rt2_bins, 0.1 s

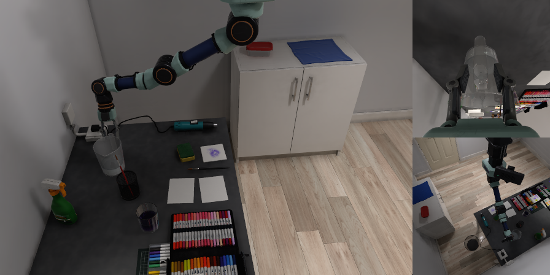R 580 -44 121, 0 34 -94, -100 0 0, 45. Base. Camera 214 1187 1107, -4 -76 -64, -100 8 -4

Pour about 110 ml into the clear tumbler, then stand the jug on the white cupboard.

0 128 130 125 128 128 128 165 128 128 128
